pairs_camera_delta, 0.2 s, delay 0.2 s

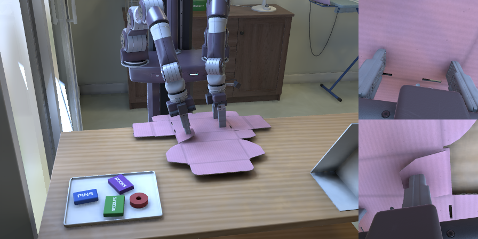R 31 39 1460, 25 91 32, -96 29 -6, 0. L 163 1 1600, 11 92 37, -15 -35 92, 87. Base. Camera 1514, 1 -89 -46

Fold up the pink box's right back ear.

R: position x=-1 y=+19 z=+5 rotation rx=+4.7 ry=+0.7 rz=+0.8 | L: position x=+4 y=+11 z=+2 rotation rx=+5.5 ry=-2.8 rz=+5.7 grip=+1 | base forward=+0 left=+0 turn_left=+0.0
